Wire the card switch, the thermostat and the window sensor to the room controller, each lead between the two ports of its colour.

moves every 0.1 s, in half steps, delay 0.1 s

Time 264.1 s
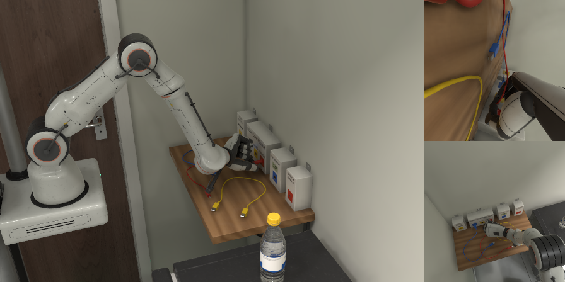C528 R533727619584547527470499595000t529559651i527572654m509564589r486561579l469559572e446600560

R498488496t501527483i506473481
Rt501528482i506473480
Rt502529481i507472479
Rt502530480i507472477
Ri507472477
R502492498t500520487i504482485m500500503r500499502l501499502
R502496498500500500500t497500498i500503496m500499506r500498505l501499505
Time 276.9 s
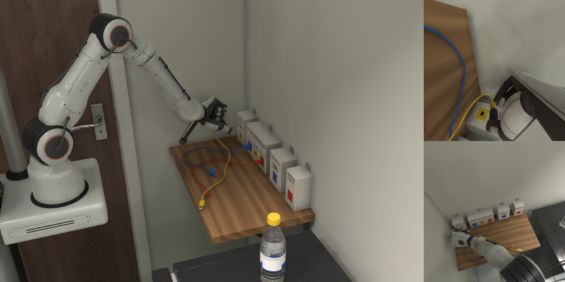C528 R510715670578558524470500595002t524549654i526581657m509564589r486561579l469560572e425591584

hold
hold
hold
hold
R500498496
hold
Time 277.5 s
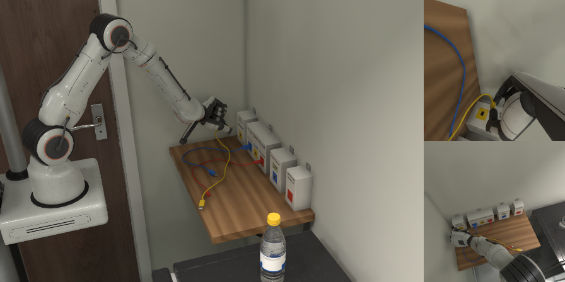C528 R510715670578558524470500595003t524549655i526581657m509564589r485561579l469559572e425591584

hold
hold
R504510500t501507497i501493496m500500501
R510524501502500502500t501508497i501492496
R516536502504498502500t502509497i502491496
R520538502
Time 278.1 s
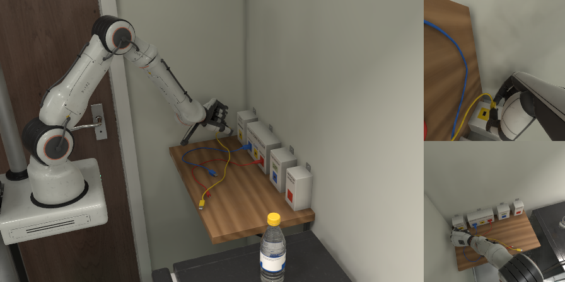C528 R512718670578558525470499596002t524549654i526581657m509564589r485561579l469559572e427593585

R518530502504498500500m500500499
R514516504t501510496i501490494
R508504501t501509497i501490495
R504498498i501491495
R502496498
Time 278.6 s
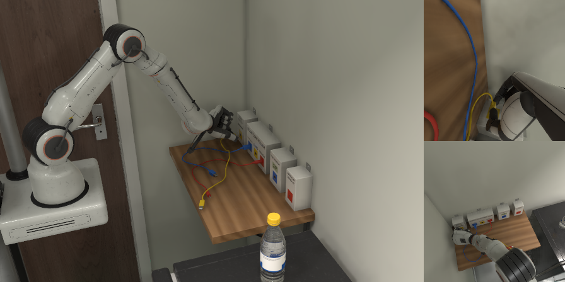C528 R516725672577558527469497595002t524549654i526581657m509564589r485561579l469559572e433600587

hold
hold
hold
R500498498
R504498498
R506498499
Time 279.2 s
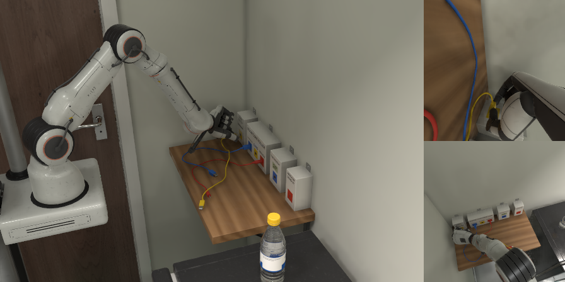C528 R517725672577558527469497595002t524549655i526581657m509564589r485561579l469559572e433600587

R506496501
R506496501
R506496501
hold
R502498498t502510496i502490495
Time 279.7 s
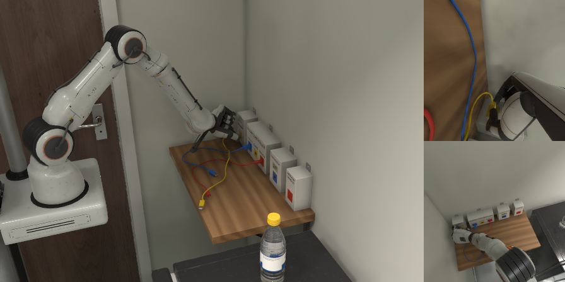C528 R518725672577558527469497595002t524549655i526581657m509564589r485561579l469559572e434601587

Rt502512495i503488494
Rt502514494i503486493
Rt502518492i503482490m500500501
R504498498t504528485i505474482r500500501l501500501
R506498501t505533481i506469478
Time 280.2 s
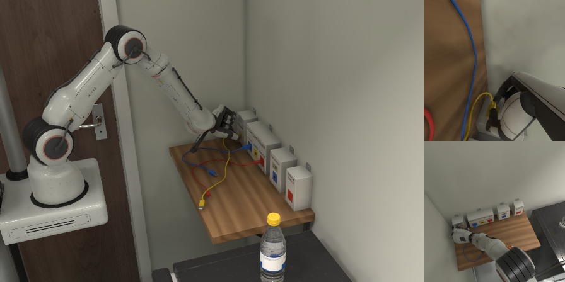C528 R519725673577558527469497595002t525549654i526581657m509564589r485561580l469560572e434601587

R508496501
R510496501r500500499l500500499
R512498501
R510498501
hold
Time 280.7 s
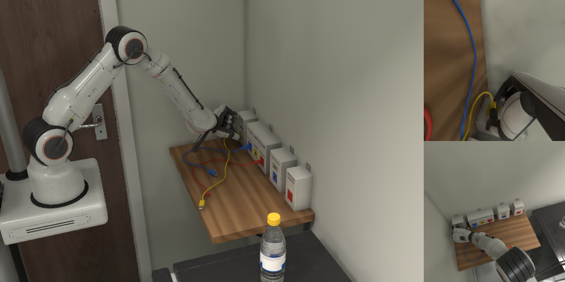C528 R520725673577558527469497595002t525550654i526581657m509564589r486561579l468560572e434601587

hold
R504498498t504526486i505475484
R498500496500500500500t501509496i501491495
R493500493t500499500i501500500
R487502492498502500500t500499500i500501500
R483502494t500498500i500502500
